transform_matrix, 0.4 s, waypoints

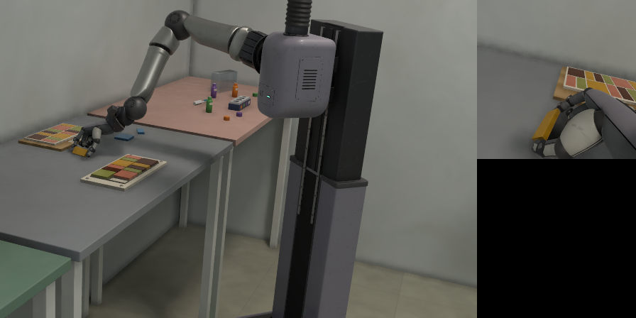R 537 -326 11, 52 34 -79, 55 -84 0, 30, tips 13 10 104, 13 66 106, 6 38 53, -8 36 47. Base. Camera 969 1488 605, -44 -84 -30, -89 44 9
matrix: 0.660 0.547 0.515 0.537 0.432 -0.837 0.335 -0.326 0.615 0.001 -0.789 0.011; gripper: 0.030; thumb: 0.013 0.010 0.104; index: 0.013 0.066 0.106; middle: 0.006 0.038 0.053; ring: -0.008 0.036 0.047
base: 0.000 0.000 0.000

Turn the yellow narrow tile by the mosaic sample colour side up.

matrix: 0.660 0.547 0.515 0.536 0.432 -0.837 0.335 -0.327 0.614 0.002 -0.789 0.012; gripper: 0.036; thumb: 0.014 0.005 0.104; index: 0.014 0.071 0.106; middle: 0.006 0.038 0.052; ring: -0.008 0.035 0.047
base: 0.000 0.000 0.001
